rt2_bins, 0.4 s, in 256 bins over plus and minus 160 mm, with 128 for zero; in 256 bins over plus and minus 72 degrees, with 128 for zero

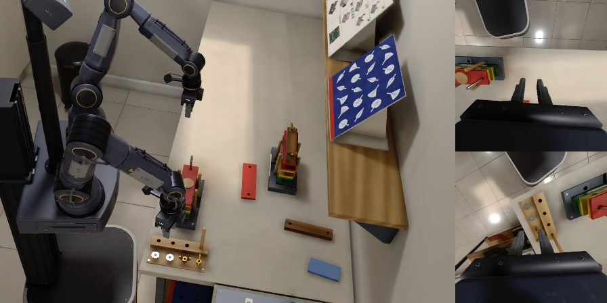R 351 -290 179, 0 0 -100, 50 87 0, 30. L 430 201 242, 0 0 -100, 26 96 0, 24. Base. Camera 275 -1206 1535, 16 67 -72, 99 -10 13

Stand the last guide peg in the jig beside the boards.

0 128 128 128 128 128 128 186 128 128 128 128 128 128 200 147 89 145
